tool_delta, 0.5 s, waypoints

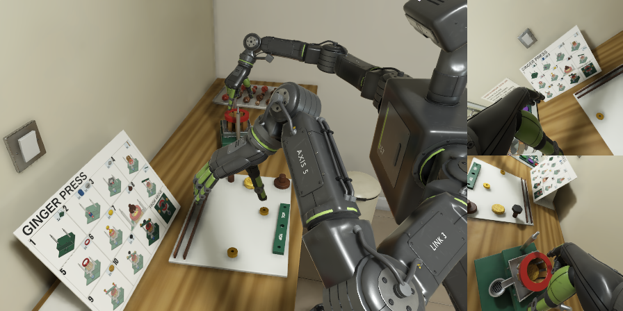R 21 555 1263, 10 99 10, -75 14 -65, 69, tips 15 -10 123, 15 104 124, 6 43 74, -10 40 66, -22 39 59. L -8 429 535, 0 100 0, 99 0 -10, 96, tips 15 12 123, 21 -106 124, 4 -106 125, -13 -107 122, -28 -104 102. Base. Camera 736, -1 54 84, 100 1 0

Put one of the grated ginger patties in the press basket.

R499465506534502499499t500500500i500500500m500500500r500500500l500500500 L500500500 B500500500
